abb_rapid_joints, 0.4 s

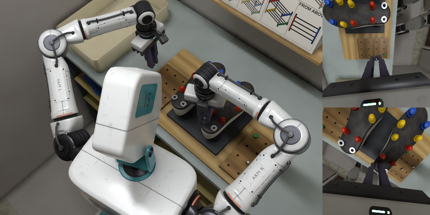R joints 118 20 -99 102 116 -86 66, 392 -39 181, 0 0 -100, 21 -98 0, 16. L joints 133 37 -124 87 123 -87 123, 493 236 222, 0 0 -100, -99 11 0, 16. Torso joints 293. Base. Camera -190 -328 1344, 40 33 -85, 52 -85 -8
T_ROB_R: MoveAbsJ [118.0,20.1,-99.4,101.8,115.8,-85.6,66.2], vmax, fine, tool0;
T_ROB_R: g_MoveTo 16.3;
T_ROB_L: MoveAbsJ [132.6,36.7,-124.2,86.6,123.3,-87.0,122.6], vmax, fine, tool0;
T_ROB_L: g_MoveTo 16.0;
Set_torso [292.9];
Set_base [0.0,0.0,0.0];

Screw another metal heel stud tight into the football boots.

T_ROB_R: MoveAbsJ [123.7,18.9,-105.8,101.6,120.7,-80.8,112.1], vmax, fine, tool0;
T_ROB_R: g_MoveTo 0.0;
T_ROB_L: MoveAbsJ [132.6,36.7,-124.3,86.7,123.3,-86.9,122.6], vmax, fine, tool0;
T_ROB_L: g_MoveTo 0.5;
Set_torso [293.7];
